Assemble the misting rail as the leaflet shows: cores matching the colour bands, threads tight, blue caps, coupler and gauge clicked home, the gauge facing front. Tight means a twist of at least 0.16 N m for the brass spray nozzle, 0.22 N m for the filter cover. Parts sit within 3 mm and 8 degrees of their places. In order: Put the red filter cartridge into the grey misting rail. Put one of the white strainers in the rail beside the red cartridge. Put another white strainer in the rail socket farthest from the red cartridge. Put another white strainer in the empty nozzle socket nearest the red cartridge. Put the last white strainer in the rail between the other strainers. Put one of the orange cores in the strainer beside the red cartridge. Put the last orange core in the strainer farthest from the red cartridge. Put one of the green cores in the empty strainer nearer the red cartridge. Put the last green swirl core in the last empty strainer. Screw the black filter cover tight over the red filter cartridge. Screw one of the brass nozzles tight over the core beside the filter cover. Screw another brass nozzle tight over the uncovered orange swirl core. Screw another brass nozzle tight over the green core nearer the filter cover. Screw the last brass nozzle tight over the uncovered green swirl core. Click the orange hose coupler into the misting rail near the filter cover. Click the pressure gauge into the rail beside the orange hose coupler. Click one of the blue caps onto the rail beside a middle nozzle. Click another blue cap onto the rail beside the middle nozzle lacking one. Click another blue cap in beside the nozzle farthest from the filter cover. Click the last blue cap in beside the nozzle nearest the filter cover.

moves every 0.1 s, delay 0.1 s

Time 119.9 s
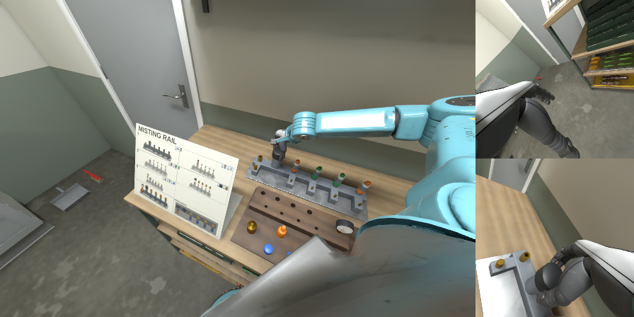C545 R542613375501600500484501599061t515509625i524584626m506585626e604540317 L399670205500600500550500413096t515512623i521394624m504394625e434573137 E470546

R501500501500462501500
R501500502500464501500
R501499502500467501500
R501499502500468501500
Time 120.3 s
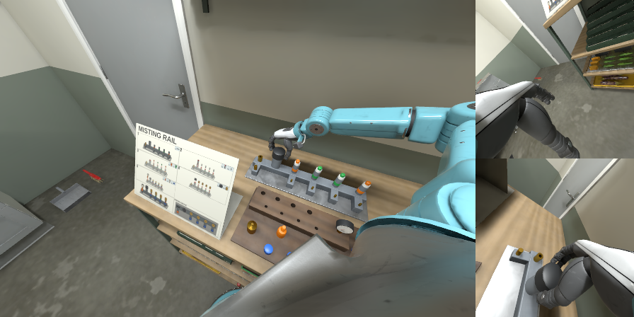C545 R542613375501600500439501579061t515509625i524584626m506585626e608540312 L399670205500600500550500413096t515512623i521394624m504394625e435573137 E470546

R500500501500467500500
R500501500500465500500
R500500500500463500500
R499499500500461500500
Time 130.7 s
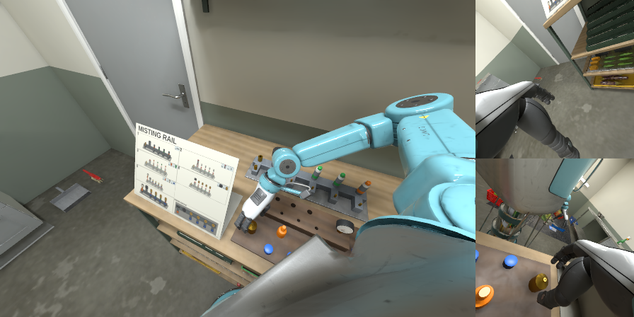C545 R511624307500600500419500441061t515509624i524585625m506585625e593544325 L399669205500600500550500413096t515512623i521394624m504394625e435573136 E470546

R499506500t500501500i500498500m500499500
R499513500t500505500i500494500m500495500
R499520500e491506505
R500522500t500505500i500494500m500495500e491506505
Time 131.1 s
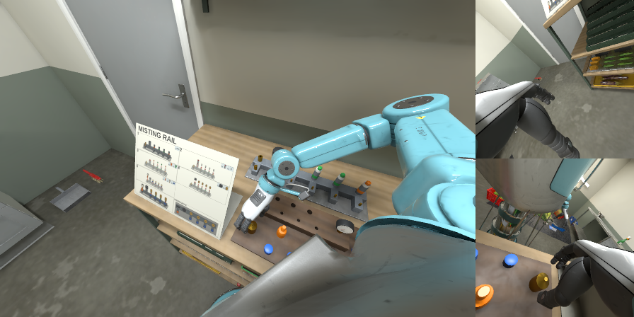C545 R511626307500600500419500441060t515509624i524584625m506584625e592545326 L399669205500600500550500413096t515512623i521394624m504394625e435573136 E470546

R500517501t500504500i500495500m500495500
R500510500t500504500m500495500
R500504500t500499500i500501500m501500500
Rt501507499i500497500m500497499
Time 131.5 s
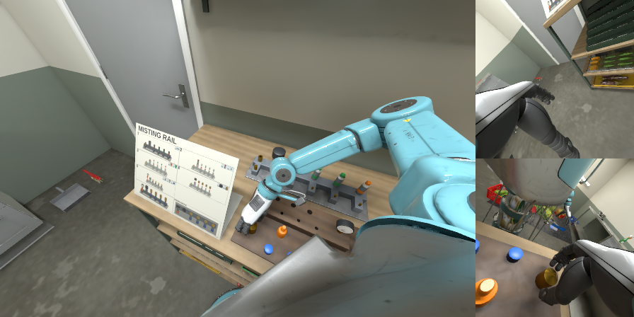C545 R511633307500600500419500441047t515515624i524577625m506578625e589548328 L399669205500600500550500413096t515512623i521394624m504394625e435573136 E470546

Rt500501500i500499500m500499500
Rt500506500i500497500m500497500
Rt500500501
Rt500504500i500496500m500495500
Rt500504500i500496500m500495500
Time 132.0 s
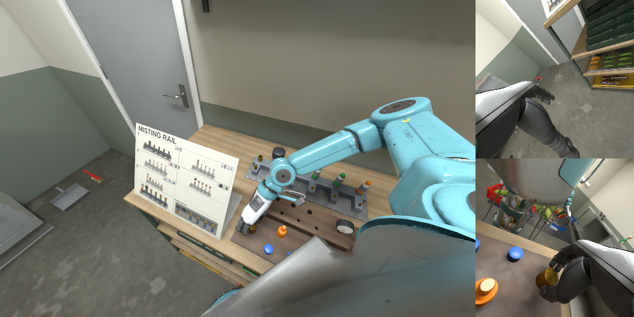C545 R511634307500600500419500441039t515520624i524574625m506575625e589548328 L399669205500600500550500413096t515512623i521394624m504394625e435573136 E470546

Rt500505500i500496500m500495500
Rt500504500i500496500m500495500
Rt500504500i500496500m500495500
Rt500501500i500496500m501500500
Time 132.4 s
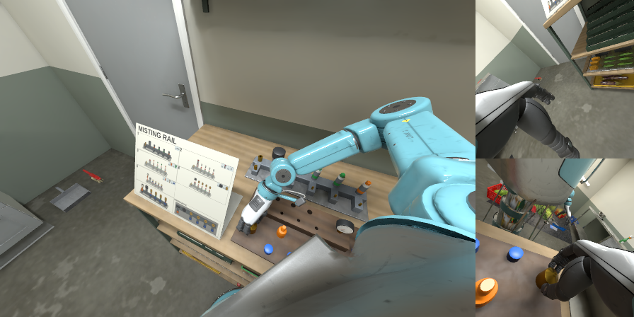C545 R511634307500600500419500441030t515524624i524569625m506569625e589548328 L399669205500600500550500413096t515512623i521394624m504394625e435573136 E470546

Rt500502499i499500500m500499499
R500499500t500508498i499498499m500496498
R502489503500501500500t501514497i499495499m499493498
R506478508500503500500t501511498i500495499m500494499
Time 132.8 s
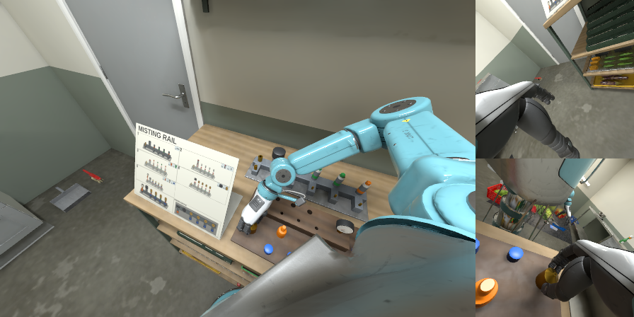C545 R511633307500600500419500441028t515525624i523568625m507568625e589548328 L399669205500600500550500413096t515512623i521394624m504394625e435573136 E470546

R515470517500507500500
R523467526500511500500i499495499m500494498
R528468533499513500500t501512497i499494498m499493497
R531472536499514500500t501514496i499493498m499492497
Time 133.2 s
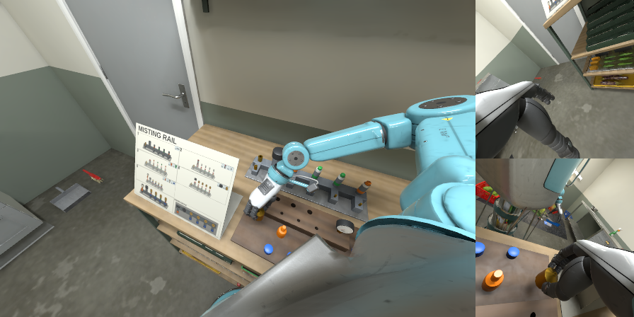C545 R518621315500600500413500451027t516526624i524568625m507568625e599543321 L399669205500600500550500413096t515512623i521394624m504394625e435573136 E470546

R532475537500516499500
R532477537500517499500
R532478538500518500500
R533480539500518500500
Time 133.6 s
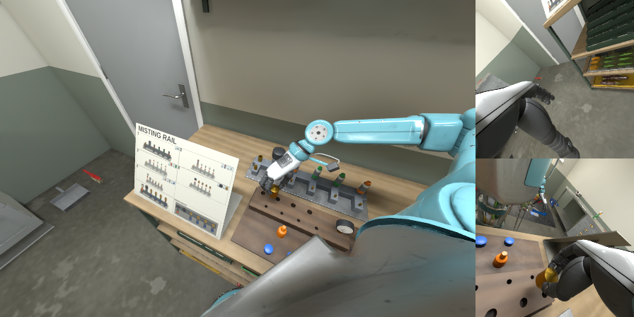C545 R531610331500600500404500473026t516526624i524568625m506567625e611540308 L399669205500600500550500413096t515512623i521394624m504394625e435573136 E470546

R533482540500517499500
R533483541500517499500
R534486541500516500500
R535489540501515500500
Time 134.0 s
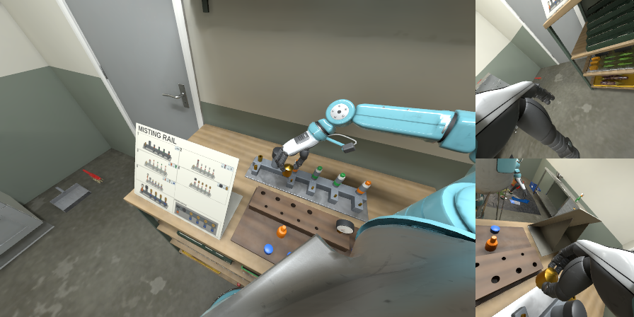C545 R544603346500600500400500494026t516526624i524568625m506567625e616540301 L399669205500600500550500413096t515512623i521394624m504394625e435573136 E470546

R534494540501514499500
R532499538500512499500
R523507528500508500500
R514512517501505500500
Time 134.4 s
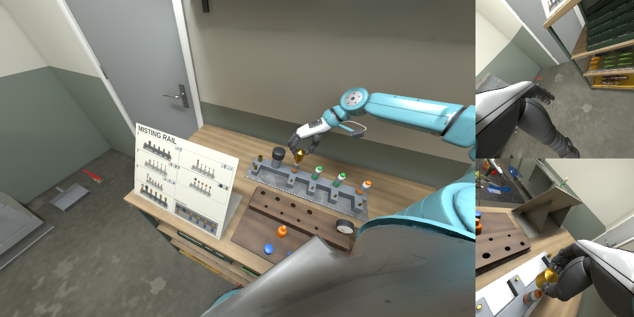C545 R559601364500600499401500516026t516526624i524568625m506567625e616539301 L399669205500600500550500413096t515512623i521394624m504394625e435573136 E470546

R506512507
R502508501
hold
R500501500
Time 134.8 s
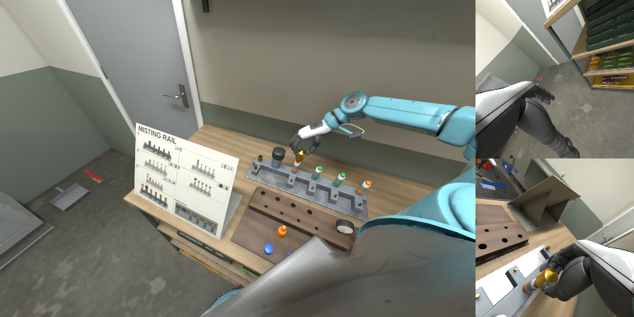C545 R562605367500600500402500519026t516526624i524568625m506567625e615540303 L399669205500600500550500413096t515512623i521394624m504394625e435573136 E470546

hold
hold
R499504499503500502500
R499508499505500504500
R499511499504500503500
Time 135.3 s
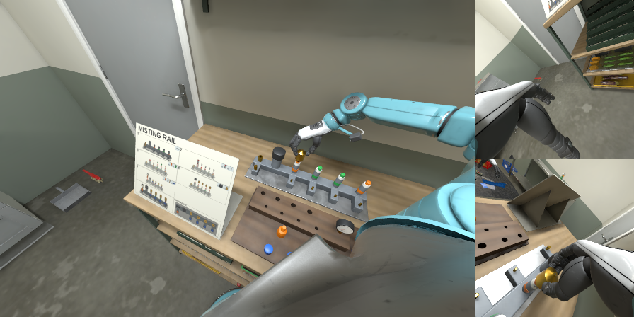C545 R561606367499600502402498519026t516526624i524568625m506567625e615540302 L399669205500600500550500413096t515512623i521394624m504394625e435573136 E470546

R500511500t500514497
R500511500
R500510500
R500510500
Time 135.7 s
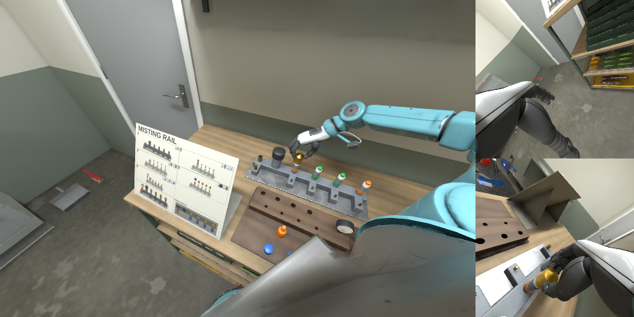C545 R561611367496600505402495519026t515526624i524568625m506567625e615540302 L399669205500600500550500413096t515512623i521394624m504394625e435573136 E470546

R501512499500500500500
R501512499
R500508500
hold
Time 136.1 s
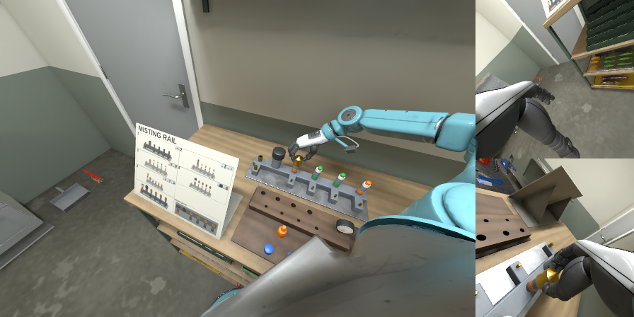C546 R561615367496600505402495519026t515526624i524567625m506567625e615540303 L399669205500600500550500413096t515512623i521394624m504394625e435573136 E470546

hold
hold
R500502501t502518495i499494499
R499503501500502500500t502522493i498492498m500492497
